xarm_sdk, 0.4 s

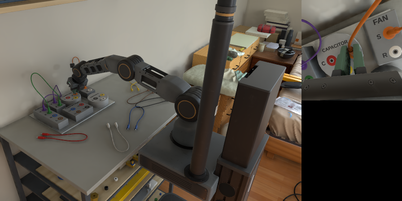R 792 -13 76, 53 -11 -84, -19 -98 0, 10. Base. Camera -283 806 772, 48 -72 -50, -82 -58 4
arm.set_servo_cartesian([791.9, -13.0, 75.5, 179.9, -32.8, -11.1])
arm.set_gripper_position(93)
base.move(0.0, 0.0, 0.0)

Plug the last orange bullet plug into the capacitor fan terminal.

arm.set_servo_cartesian([780.2, -11.2, 72.8, 179.8, -32.1, -11.1])
arm.set_gripper_position(0)
